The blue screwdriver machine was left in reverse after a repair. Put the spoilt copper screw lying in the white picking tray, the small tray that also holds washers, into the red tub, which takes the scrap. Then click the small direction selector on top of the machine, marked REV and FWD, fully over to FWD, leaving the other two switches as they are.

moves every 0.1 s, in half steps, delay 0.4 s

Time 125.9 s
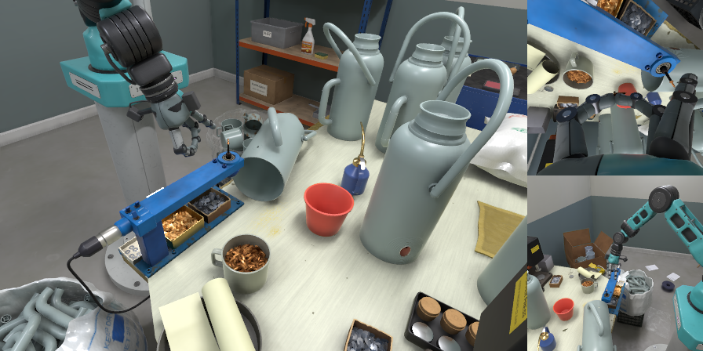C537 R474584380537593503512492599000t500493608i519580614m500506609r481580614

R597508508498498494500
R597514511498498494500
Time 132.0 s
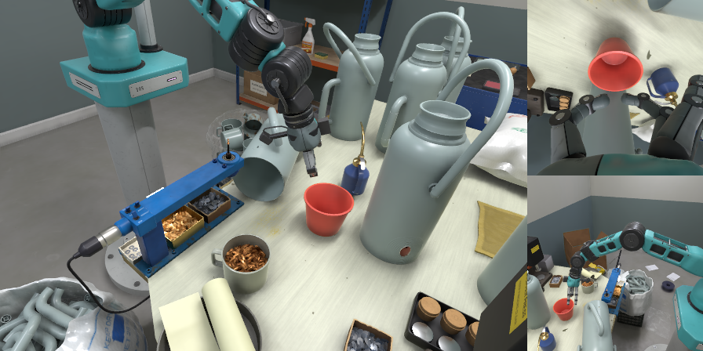C537 R532598387535594499508498600014t500485607i519586609m500514609r481586609

R410486467492504507500
R409490468494504508500
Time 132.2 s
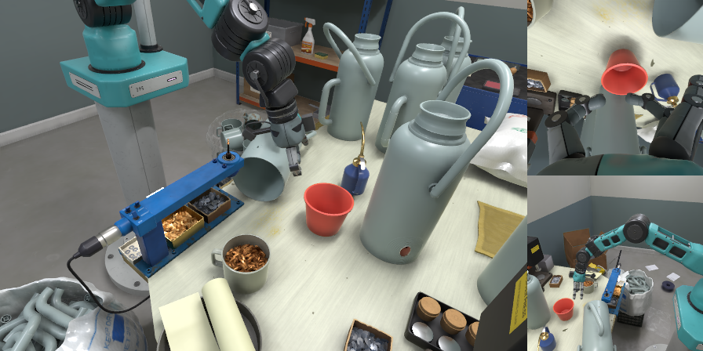C537 R522595383534594496509501600026t500480608i519586609m500520609r481586609

R408492471495502507500
R408494471495502507500
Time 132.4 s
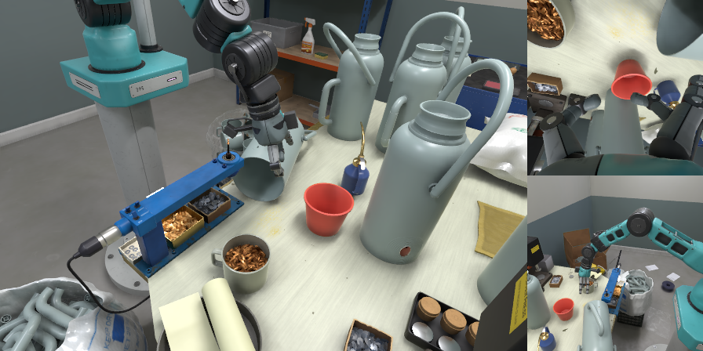C537 R513593379531595494509503600036t500474607i519586609m500525609r481586609

R410496473495502507500
R406496471495502507500
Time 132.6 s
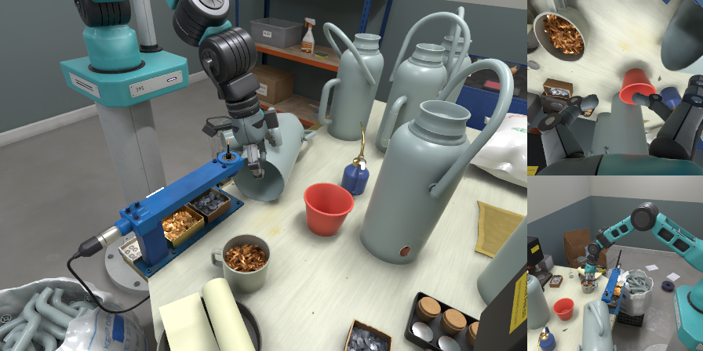C537 R503591375530595491511506599039t500472607i519586609m500526609r481586609

R407496473494502505500
R408496474494504505500
